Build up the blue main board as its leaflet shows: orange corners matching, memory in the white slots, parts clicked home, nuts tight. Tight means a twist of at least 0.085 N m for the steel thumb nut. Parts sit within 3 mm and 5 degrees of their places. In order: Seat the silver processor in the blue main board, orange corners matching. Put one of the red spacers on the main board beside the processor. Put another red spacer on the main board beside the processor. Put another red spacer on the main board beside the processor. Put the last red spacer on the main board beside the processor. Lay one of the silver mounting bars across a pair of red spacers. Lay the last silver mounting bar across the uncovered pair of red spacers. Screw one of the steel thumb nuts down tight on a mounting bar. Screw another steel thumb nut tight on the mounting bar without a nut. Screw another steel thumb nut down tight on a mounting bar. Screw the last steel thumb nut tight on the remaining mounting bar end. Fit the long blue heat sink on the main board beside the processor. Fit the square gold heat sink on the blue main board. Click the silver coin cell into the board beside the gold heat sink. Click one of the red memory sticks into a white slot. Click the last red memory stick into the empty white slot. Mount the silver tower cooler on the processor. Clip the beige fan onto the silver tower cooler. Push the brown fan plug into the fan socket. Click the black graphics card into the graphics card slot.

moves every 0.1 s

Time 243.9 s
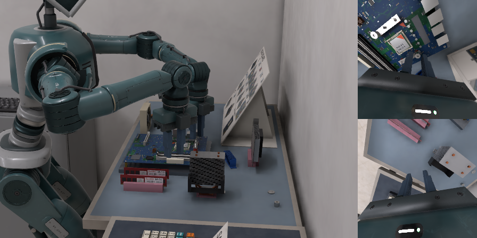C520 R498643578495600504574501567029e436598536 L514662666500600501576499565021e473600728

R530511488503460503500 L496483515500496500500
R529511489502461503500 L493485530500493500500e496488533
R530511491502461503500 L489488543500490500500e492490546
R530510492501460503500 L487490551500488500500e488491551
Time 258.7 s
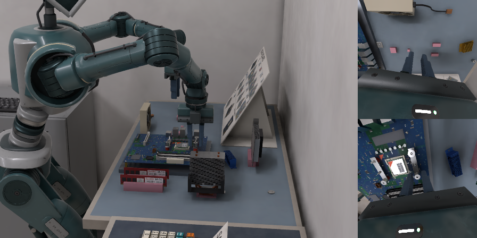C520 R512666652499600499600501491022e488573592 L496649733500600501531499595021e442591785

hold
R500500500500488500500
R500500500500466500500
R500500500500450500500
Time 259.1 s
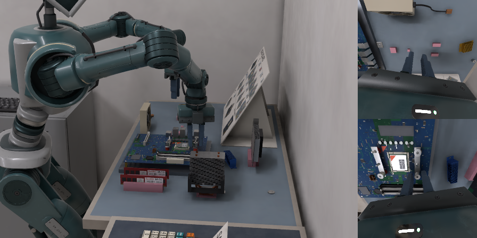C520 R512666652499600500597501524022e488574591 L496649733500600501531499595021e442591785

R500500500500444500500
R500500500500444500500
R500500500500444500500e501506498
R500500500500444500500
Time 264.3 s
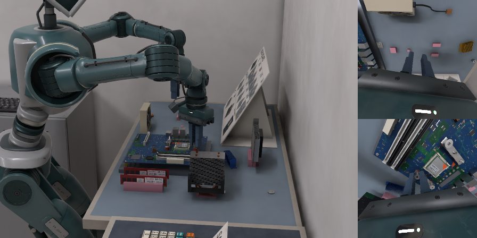C520 R512666652499600500434499575013e489582587 L496650733500600501531499595021e442591785

R500499499499556500500
R499499499500557500500
R499499499500557500500e499492503
R499499500500557500500
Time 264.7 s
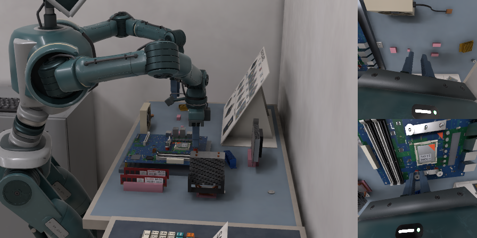C520 R513666652499600500511500599013e489580588 L496649733500600501531499595021e442591785

R499499500500557501500 L500500500
R499499500500556501500
R499499500500556500500e499491505
R499499500500557500500
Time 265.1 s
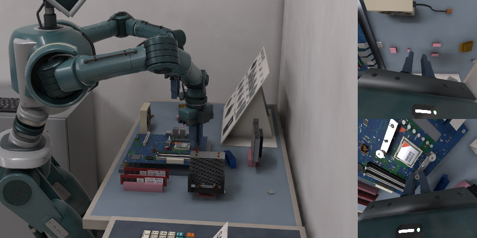C520 R512666652499600500581501558013e489577589 L496649733500600501531499595021e442591785

R499499500500557500500
R500499500500556500500
R500499500500544500500
R500499500500521500500
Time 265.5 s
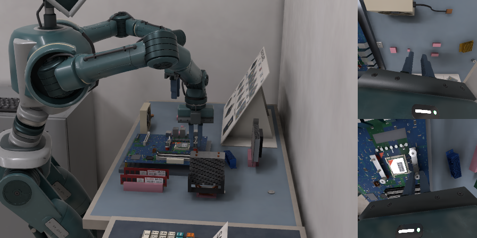C520 R512666652499600500600501493013e488574591 L496649733500600501531499595021e442591785

R500499500500506500500
hold
hold
R500499500500500500510
R500499500500500500509
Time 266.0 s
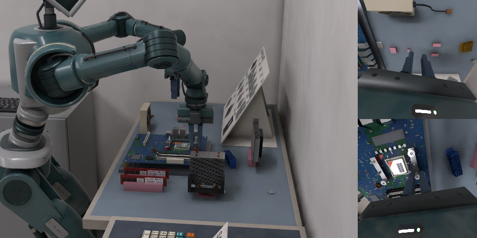C520 R512666652499600500600501491015e488574591 L496649733500600501531499595021e442591785

hold
hold
R500501500500487500500e500499501
R500501500500465500500
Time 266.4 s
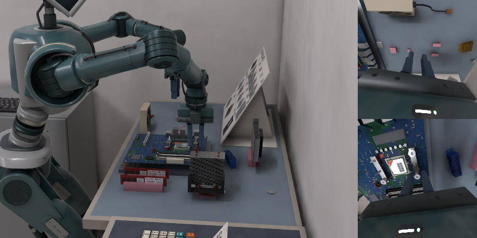C520 R512666652499600500600501498022e488574591 L496649733500600501531499595021e442591785

R500500500500450500500
R500500500500445500500
R500500500500443500500
R500500500500444500500
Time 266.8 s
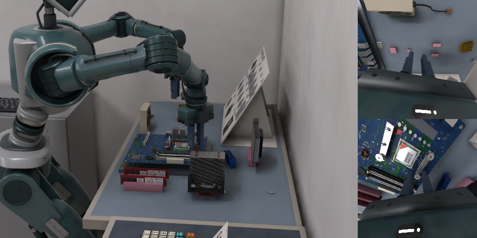C520 R512666652499600500573500569022e489577589 L496649733500600501531499595021e442591785

R500500500500444500500e501505499
R500500500500444500500
R500500500500443500500
R500501500500443500500
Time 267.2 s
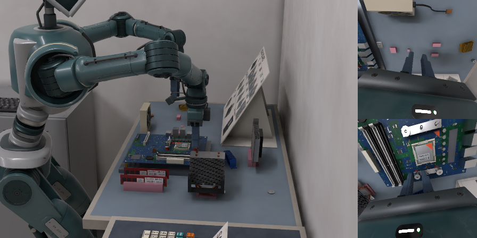C520 R512666652499600500499500600022e489580588 L496649733500600501531499595021e442591785

R500500500500443500500
R500500500500443500500e500503498
R500500500500443500500
R500500500500443499500
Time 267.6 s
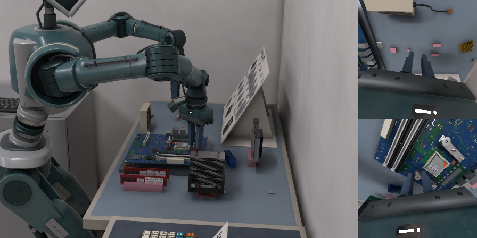C520 R512666652499600500425499566022e489582587 L496650733500600501531499595021e442591785

R500500500500443500500
R500500500500444500500
R500500500500444500500e500502499
R500500500500444500500
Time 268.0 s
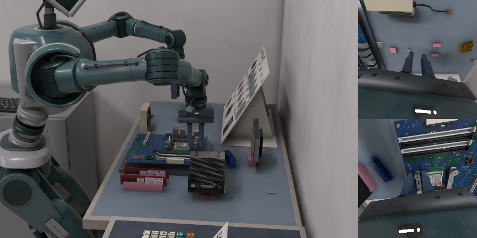C520 R512666652499600500401499489022e489584586 L496649733500600501531499595021e442591785

R500500500500444500500
R500500500500444500500
R500500500500444500500e500502499
R500500500500444500500
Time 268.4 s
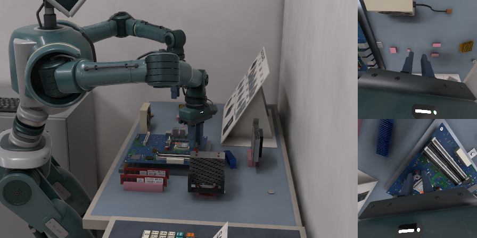C520 R512666652499600500441499419022e489586585 L496649733500600501531499595021e442591785

R500500500500443500500
R500500500500443500500
R500500500500444500500e500501500
R500500500499443500500
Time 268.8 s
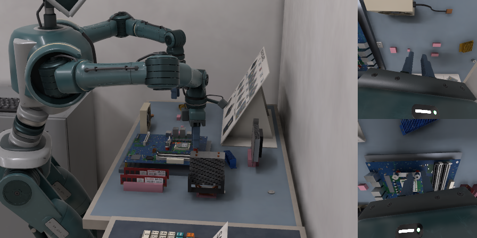C520 R512666652499600500519500402022e489587585 L496650733500600501531499595021e442591785

R500500500499443500500
R500500500500444500500
R500500500500456500500
R500500500500478500500
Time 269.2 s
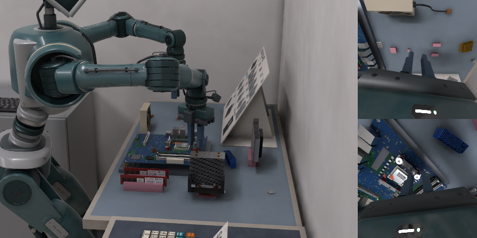C520 R512666652499600500582501443022e489589584 L496649733500600501531499595021e442591785

hold
hold
R500500500500500500486
hold
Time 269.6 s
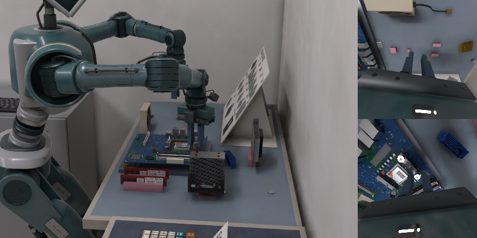C520 R512666652499600500585501448017e489589584 L496649733500600501531499595021e442591785

hold
hold
R500500500500504500500
R500500500500523500495e500496501
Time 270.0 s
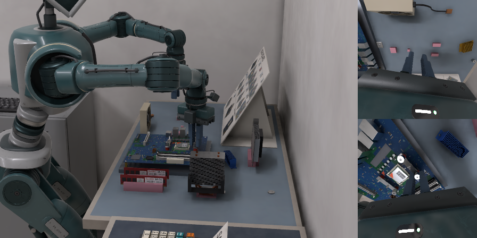C520 R512666652499600500582501443013e489589584 L496649733500600501531499595021e442591785

R500500500500544500500
R500500500500555500500
R500500500500556500500e500496502
R500500500500556500500
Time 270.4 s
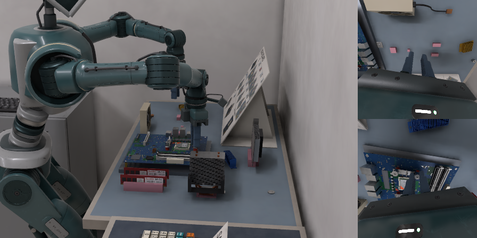C520 R512666652499600500517500401013e489587585 L496650733500600501531499595021e442591785

R500500500500556500500
R500500500500556500500
R500500500500556500500e500495502
R500500500500557500500
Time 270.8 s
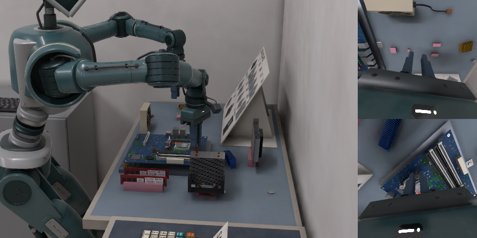C520 R512666652499600500439499421013e489586585 L496649733500600501531499595021e442591785

R500500500500556500500
R500500500500556500500e500496502
R500500500500557500500
R500500500500557500500
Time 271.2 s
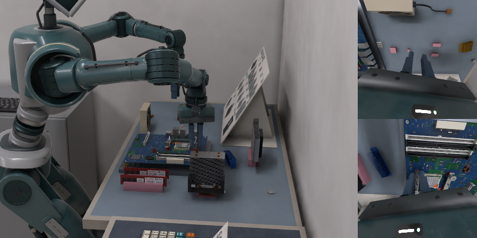C520 R512666652499600500400499492013e489584586 L496649733500600501531499595021e442591785

R500500500500556500500e499495500
R500500500500556500500
R500500500500556500500
R500500500500556500500e499493501
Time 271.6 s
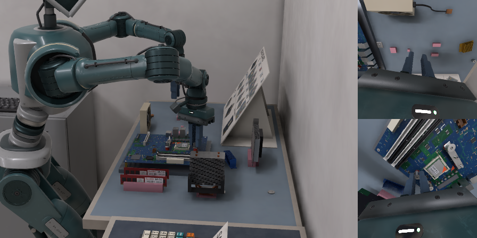C520 R512666652499600500427499568013e489583587 L496649733500600501531499595021e442591785

R500500500500556500500
R500500500500556500500
R500500500500556500500
R500500500500556500500e499492503
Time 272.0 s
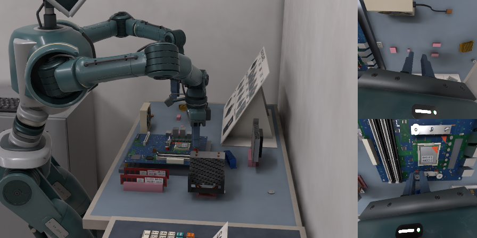C520 R512666652499600500501500600013e489581587 L496649733500600501531499595021e442591785

R500500500500557500500
R500500500500556500500
R500500500500556500500
R500500500500556500500
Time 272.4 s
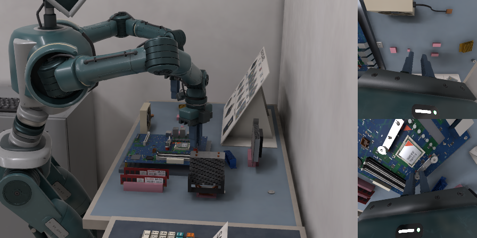C520 R512666652499600500574501567013e489578589 L496649733500600501531499595021e442591785

R500500500500557500500e499491505
R500500500500557500500
R500500500500553500500
R500500500500533500500
